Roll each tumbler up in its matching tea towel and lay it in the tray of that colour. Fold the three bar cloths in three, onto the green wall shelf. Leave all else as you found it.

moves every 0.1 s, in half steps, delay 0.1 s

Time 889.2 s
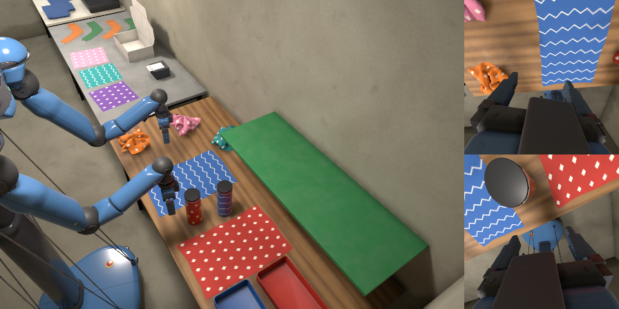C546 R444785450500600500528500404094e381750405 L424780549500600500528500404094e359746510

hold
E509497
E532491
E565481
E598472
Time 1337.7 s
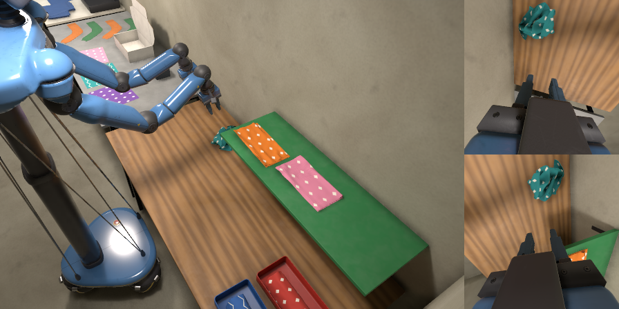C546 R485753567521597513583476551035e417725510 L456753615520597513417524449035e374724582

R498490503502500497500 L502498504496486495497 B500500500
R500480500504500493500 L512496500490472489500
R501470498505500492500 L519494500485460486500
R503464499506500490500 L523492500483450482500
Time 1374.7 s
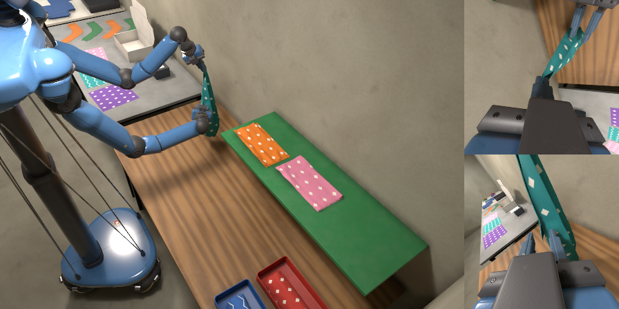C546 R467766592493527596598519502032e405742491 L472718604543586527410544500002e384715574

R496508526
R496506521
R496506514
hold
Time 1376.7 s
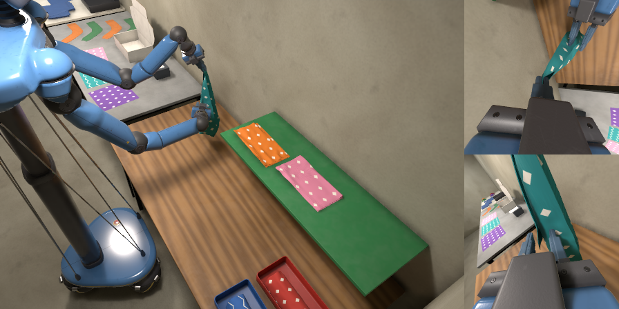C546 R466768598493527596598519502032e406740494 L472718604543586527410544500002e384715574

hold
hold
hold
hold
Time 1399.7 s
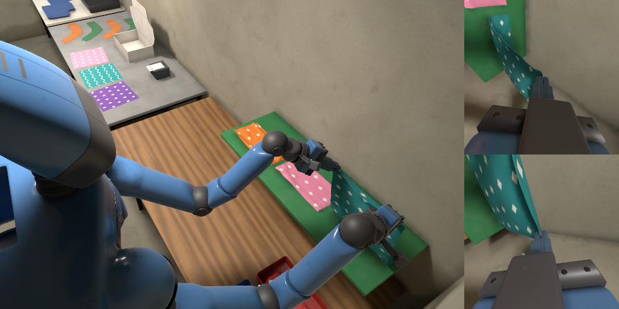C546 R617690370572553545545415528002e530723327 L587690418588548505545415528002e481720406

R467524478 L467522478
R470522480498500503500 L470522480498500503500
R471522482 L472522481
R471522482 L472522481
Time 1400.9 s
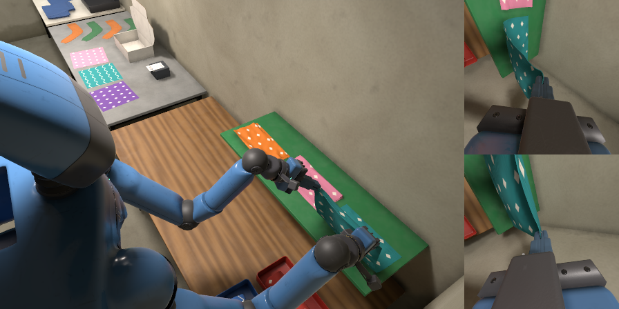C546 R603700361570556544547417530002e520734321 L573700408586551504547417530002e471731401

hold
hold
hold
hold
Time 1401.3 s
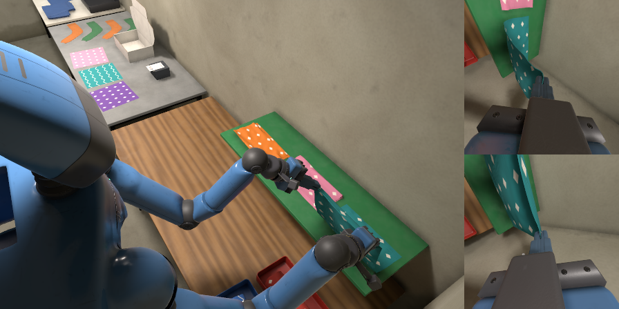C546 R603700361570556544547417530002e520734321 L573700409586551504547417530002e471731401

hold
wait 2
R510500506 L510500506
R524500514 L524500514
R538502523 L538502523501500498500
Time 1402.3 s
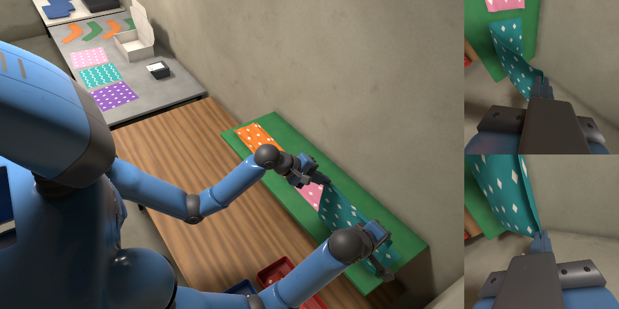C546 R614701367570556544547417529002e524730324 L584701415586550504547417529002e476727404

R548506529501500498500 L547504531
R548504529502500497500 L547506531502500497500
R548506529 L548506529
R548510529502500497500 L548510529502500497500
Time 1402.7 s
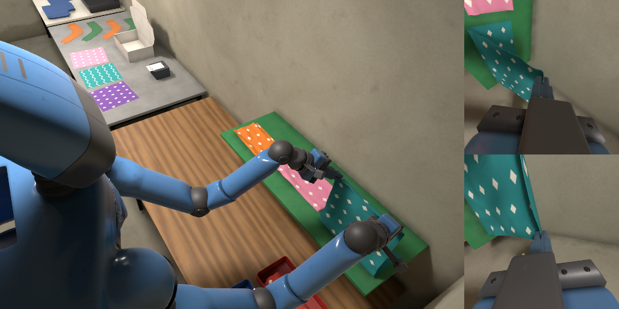C546 R625703374571554545546416529002e528725327 L595703422587549505546416528002e480721408

R548512529502500497500 L548512529
R546514528502500497500 L546514528502498497500
R545518527502500497500 L545518527503498495500
R543524526503500495500 L541524525503500495500
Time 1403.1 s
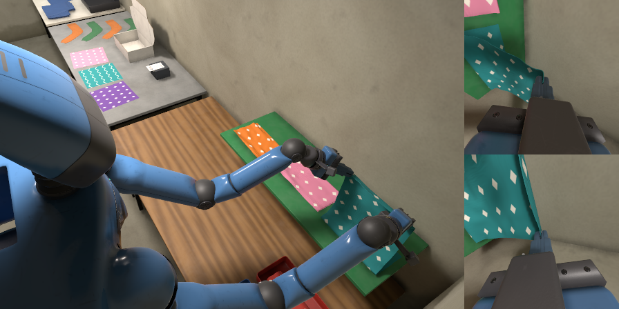C546 R636706380572552546544415528002e532720329 L606706428588547506544415527002e485715410

R539530524503500495500 L539530524502500497500
R536536522503500495500 L538536523501500494500
R534538521503500495500 L534540521503500495500
R529538518503500495500 L528538519503500495500
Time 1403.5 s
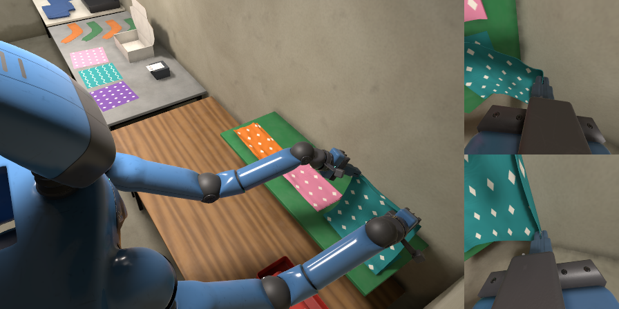C546 R645712386574549547541413526002e534717331 L615712433590544506541412526002e488709413

R524540514503500495500 L524538514503500495500
R521540512503500495500 L521540512
R519540511 L517542510502500497500
R514542508502500497500 L514542508503500495500
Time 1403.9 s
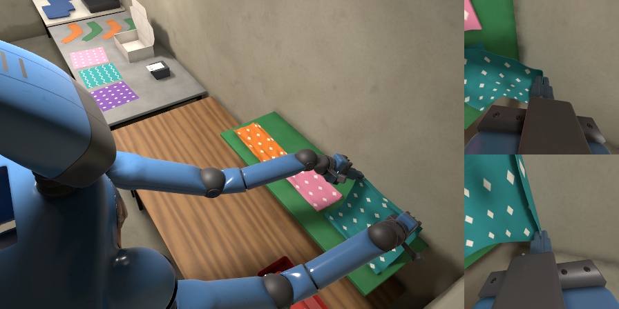C546 R651721390575545548538411524002e535715331 L621721437591541507538411524002e490704414

R509542505 L510544506
R505542503501502498500 L505540503
R503538502 L502538501
R500530500 L500530500
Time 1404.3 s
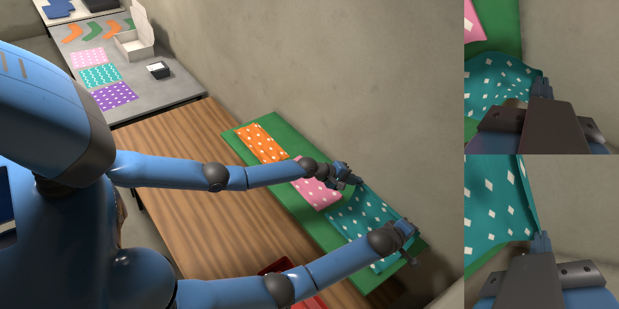C546 R654731391577543548537410522002e535715332 L624731439592539508536410523002e493699415

R498518499 L500520500
R498508499
L498500499
hold
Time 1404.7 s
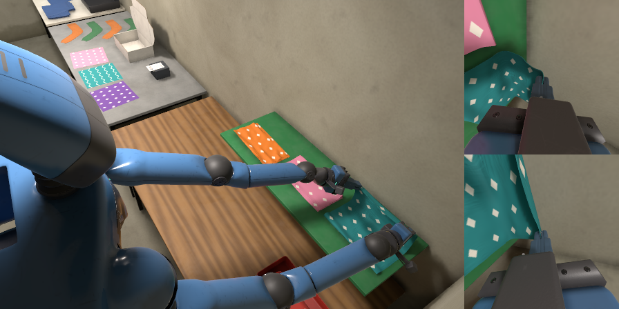C546 R654736391577543548536410522002e535715332 L624736439592539508536410523002e495692416

hold
hold
R491500495499498502500 L494500491499502502500
R480502486498498503500 L482502487498500503500
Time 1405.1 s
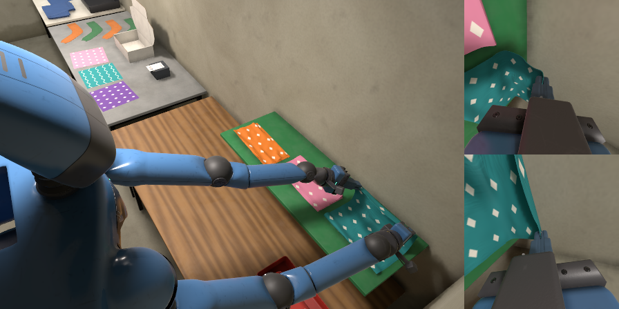C546 R654736391577543548536410522002e535715332 L624736439592539508536410523002e495693416

R471504478496500507500 L469502481496498507500
R464502474494500510500 L463502476492500509500
R460506473491500511500 L460504473491500511500
R462510475490500513500 L462508475493500512500
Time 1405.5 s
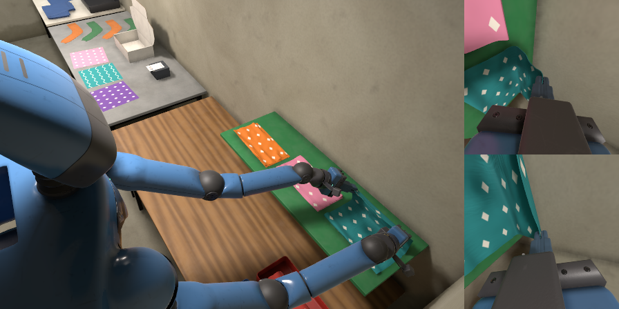C546 R648737387574548547541412525002e532721329 L618737435590544506541412526002e488709413

R465516477492500514500 L465516477493500512500
R469522479492500514500 L469524479492500514500
R470528480492500514500 L471528478492500514500
R472530481492500514500 L473530479492500514500
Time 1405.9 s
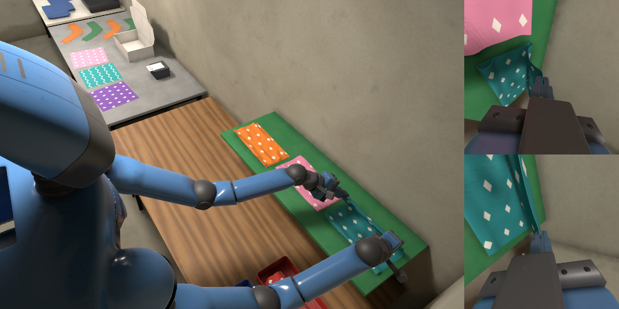C546 R640740382569558543549418531002e528726327 L610740429585552504549418531002e483717411

R474532482493500512500 L474530482493500512500
R477530484494500510500 L477528484492500509500
R480528486494500510500 L479530485494500510500
R483530490494500510500 L482530487495500509500
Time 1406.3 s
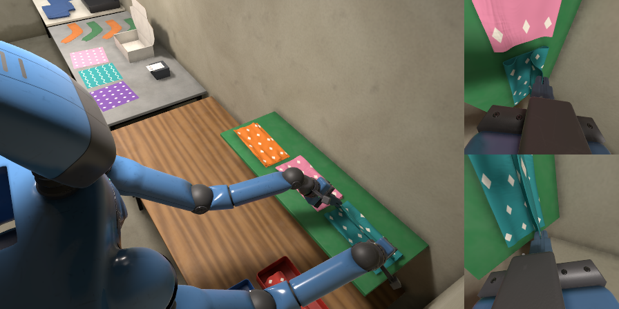C546 R635747378564566540556425535002e525729326 L605747425580560500556425535002e480721409

R483532490495500509500 L486530489495500509500
R485532491495500509500 L485532491495500509500
R489526491496500507500 L486528492496500507500
R491522492497500505500 L490522494497500505500
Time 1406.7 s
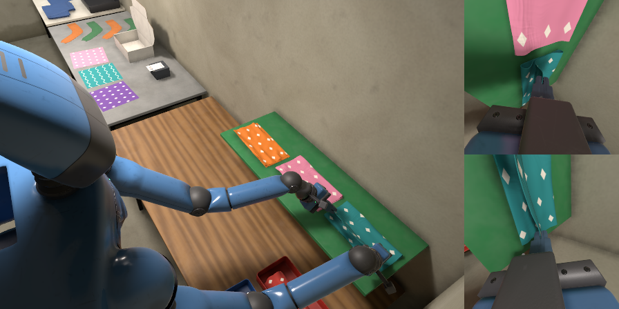C546 R631754375559572537561430538002e524730325 L601754423576565498560430538002e478723409

R490520494495500504500 L491520495497500505500
R491520495495500504500 L491520495497500505500
R495516497498500503500 L495514497498500503500
R497510498498500503500 L497510498498500503500
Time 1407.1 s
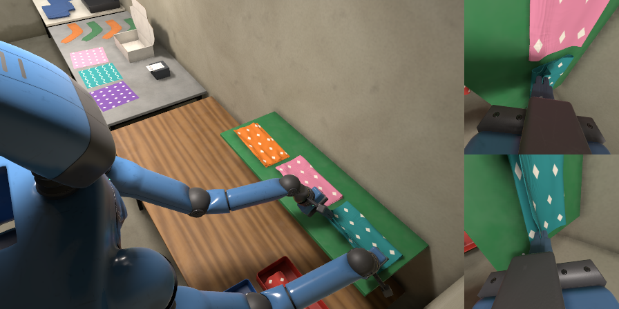C546 R629759374556575535563433540002e523731325 L599759422574568497563433540002e478724408

R498504499
hold
R497500501
hold
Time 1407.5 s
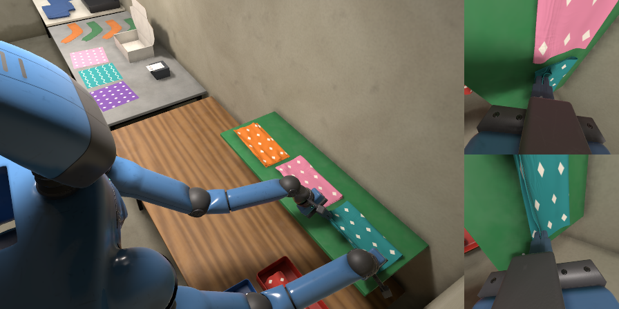C546 R629760374555576535564435541002e523731325 L599760421573569496564435540002e478724408

hold
hold
R497498498500500500512 L497498498500500500512
R493496496500500500524 L493496496500500500524
R489494491 L488494493
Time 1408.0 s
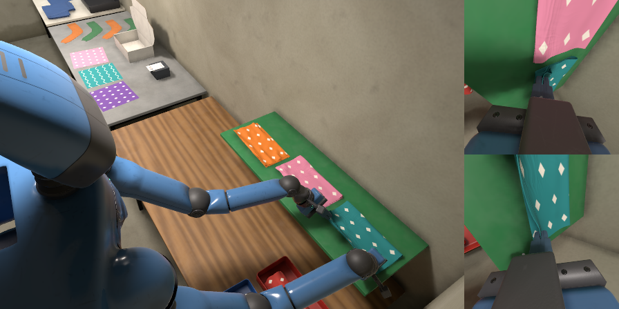C546 R628760374556576535564435541002e523731325 L598760421573569496564434540002e477724408

R486490489500500500524 L483492490500500500528
R479490488 L478492487
R474490484500500500504 L476490486500500500506
R471486482 L471486482
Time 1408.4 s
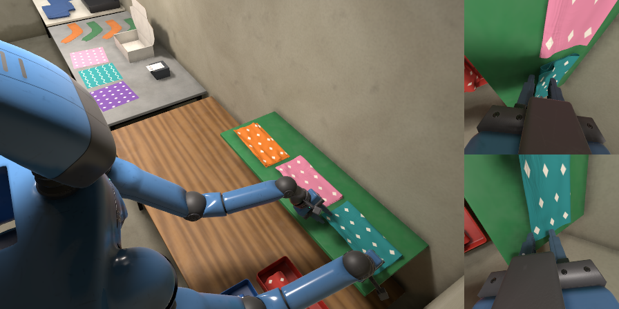C546 R624759371555576535564435541034e520734323 L594758419573569496564434540034e474728407

R469482481502500501504 L469480481500500500505
R473480483 L469480486
R474478484500500500508 L468478490502500501508
R467474485 L460474492503498499500
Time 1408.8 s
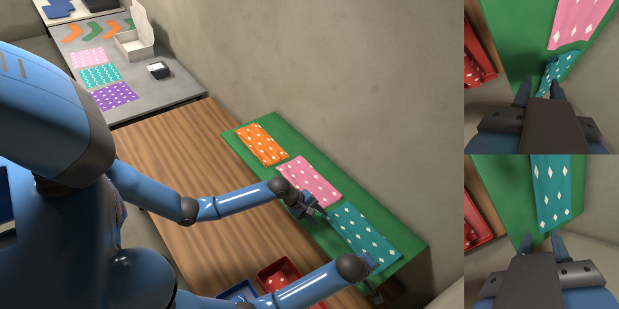C546 R618754367555575535564434540045e516737321 L588754416573569496564434540046e469733405

R459472482501500498509 L450470493504496500509
R454472479 L443472494504496500500
R448476478501500498512 L438476495504496500512
R440484475 L428486496505496503500
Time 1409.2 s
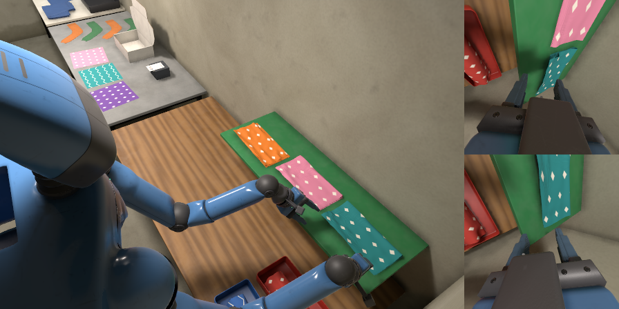C546 R609749363556575535563433540062e510741319 L577748414573568500563433540063e462738403

R433490476500500500511 L419492495505494503511
R430494476 L415496498507494504500
R427496477500500500511 L414496499506494506511
R425498478 L413498501504494505500
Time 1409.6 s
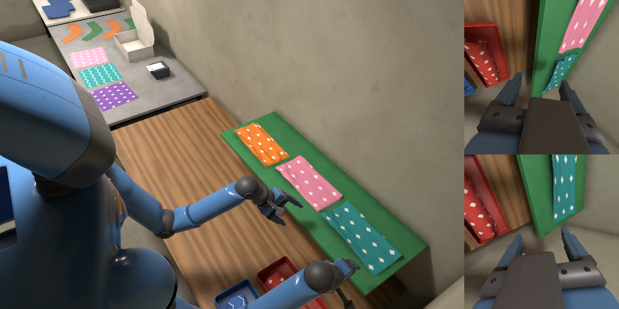C546 R594746358557574536563433539085e500747315 L559746414571570507563433539086e450745401

R427498482499500502505 L416500500505494503504
R443498486 L433500502505494503500
R461500491 L454500503
R481502496 L480500502
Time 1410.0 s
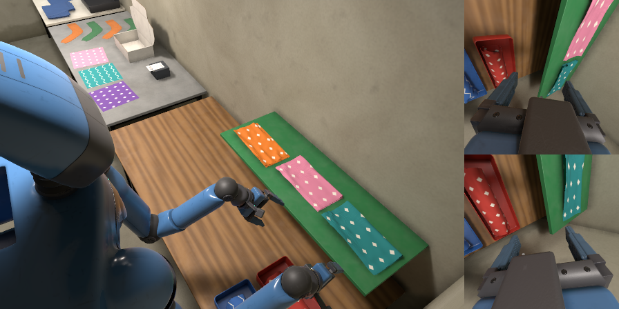C546 R580746354557574535563433539094e489751311 L542746414569571512562433540094e438750399

L496502502502500501500
hold
hold
hold
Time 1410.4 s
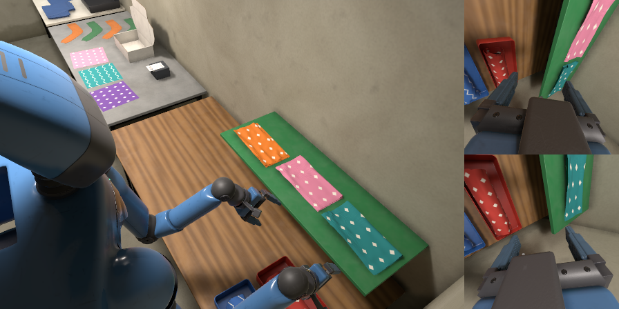C546 R579746354556575535563434540094e487752310 L541746414569571512563433539094e436751398

hold
hold
hold
L500500500
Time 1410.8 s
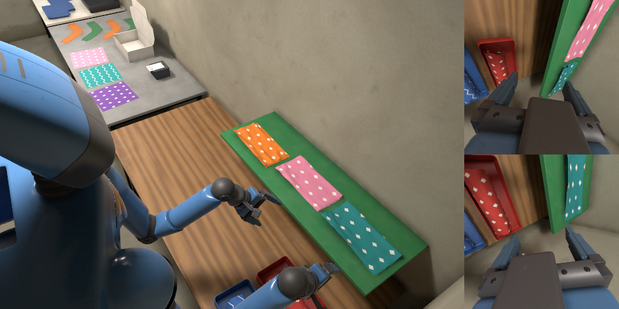C546 R578746354556575535563433540094e487751311 L541746414569571512563433539094e436751398

hold
hold
hold
hold
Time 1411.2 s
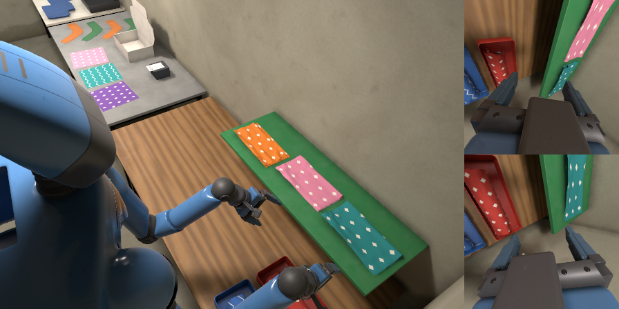C546 R579746354556575535563434540094e487751311 L541746414569571512563433539094e436751398

hold
hold
hold
hold
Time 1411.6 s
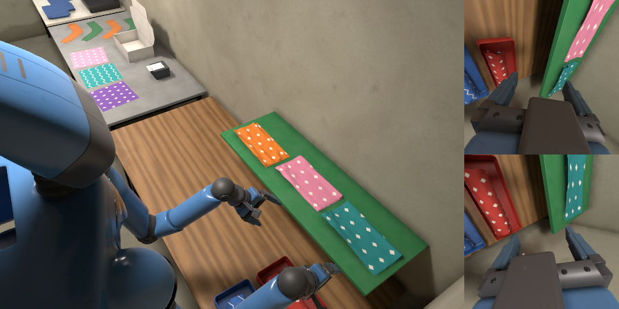C546 R579746354556575535563433540094e487751311 L541746414569571512563433539094e436751398

hold
hold
hold
hold
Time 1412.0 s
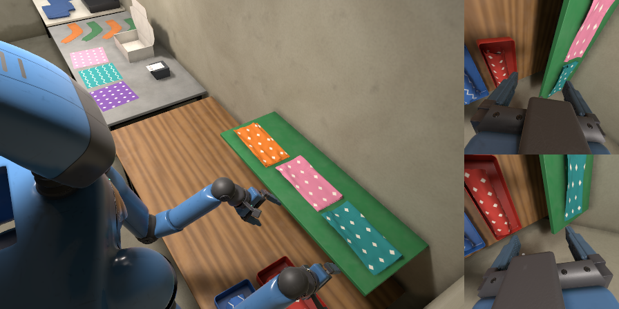C546 R579746354556575535563433540094e487751311 L541746414569571512563433539094e436751398

done
